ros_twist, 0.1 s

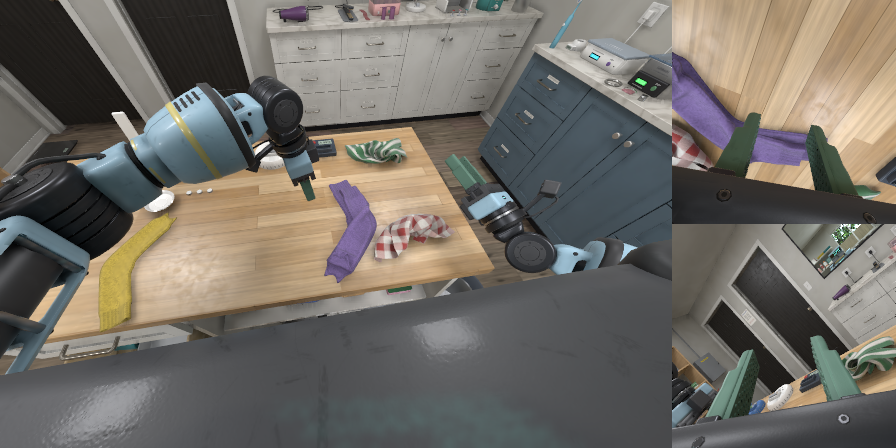R 477 -328 1053, 93 29 23, 37 -79 -49, 50. L 541 -12 970, 4 -15 -99, 99 17 1, 44. Base. Head -10 55. Camera 141 -12 1380, 57 -10 -82, -17 -99 0

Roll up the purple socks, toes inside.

right_twist: {linear: {x: 0.000, y: 0.000, z: 0.000}, angular: {x: 0.00, y: 0.00, z: 0.00}}
right_gripper: {position: 0.050}
left_twist: {linear: {x: 0.034, y: 0.018, z: 0.003}, angular: {x: -0.04, y: -0.03, z: 0.22}}
left_gripper: {position: 0.044}
cmd_vel: {linear: {x: 0.000, y: 0.000}, angular: {z: 0.00}}
head: {pan: 0.00, tilt: 0.00}
